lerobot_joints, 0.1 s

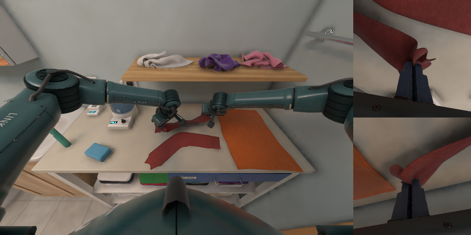R joints 95 33 -117 90 -123 54 -100, 611 -185 964, 56 -6 -82, 10 100 -1, 3. L joints 94 12 -112 85 -103 81 -57, 523 79 965, 25 28 -93, -74 67 1, 3. Torso joints 471. Base. Head 0 43. Camera 112 0 1404, 73 0 -68, 0 -100 0
{"right_j1.pos": 94.7, "right_j2.pos": 33.2, "right_j3.pos": -117.2, "right_j4.pos": 89.8, "right_j5.pos": -123.4, "right_j6.pos": 53.6, "right_j7.pos": -100.0, "right_grip.pos": 3, "left_j1.pos": 94.1, "left_j2.pos": 12.5, "left_j3.pos": -111.9, "left_j4.pos": 84.5, "left_j5.pos": -103.3, "left_j6.pos": 81.2, "left_j7.pos": -57.4, "left_grip.pos": 3, "t1.pos": 470.7, "forward.pos": 0.0, "left.pos": 0.0, "turn_left.pos": 0.0, "pan.pos": -0.1, "tilt.pos": 42.9}

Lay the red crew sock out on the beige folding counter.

{"right_j1.pos": 96.6, "right_j2.pos": 35.7, "right_j3.pos": -117.1, "right_j4.pos": 96.6, "right_j5.pos": -124.4, "right_j6.pos": 57.5, "right_j7.pos": -96.4, "right_grip.pos": 3, "left_j1.pos": 95.8, "left_j2.pos": 14.4, "left_j3.pos": -111.5, "left_j4.pos": 91.0, "left_j5.pos": -102.8, "left_j6.pos": 83.1, "left_j7.pos": -53.6, "left_grip.pos": 3, "t1.pos": 470.7, "forward.pos": 0.1, "left.pos": 0.0, "turn_left.pos": 0.0, "pan.pos": -0.1, "tilt.pos": 42.9}
